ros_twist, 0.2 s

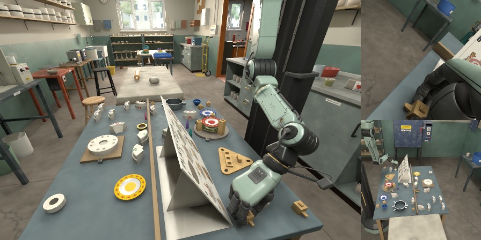R 351 418 23, 0 0 -100, 100 4 0, 23, tips 20 35 149, 31 76 150, 8 77 150, -13 48 79. Base. Camera 622 632 501, -26 -84 -48, -95 30 -1

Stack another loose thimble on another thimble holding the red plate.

twist: {linear: {x: 0.000, y: 0.001, z: 0.010}, angular: {x: 0.00, y: 0.00, z: 0.00}}
gripper: {position: 0.006}
thumb: {thumb_x: 0.004, thumb_y: 0.039, thumb_z: -0.013}
index: {index_x: -0.001, index_y: -0.020, index_z: -0.005}
middle: {middle_x: -0.005, middle_y: -0.020, middle_z: -0.006}
ring: {ring_x: 0.005, ring_y: 0.000, ring_z: -0.005}
cmd_vel: {linear: {x: 0.000, y: 0.000}, angular: {z: 0.00}}
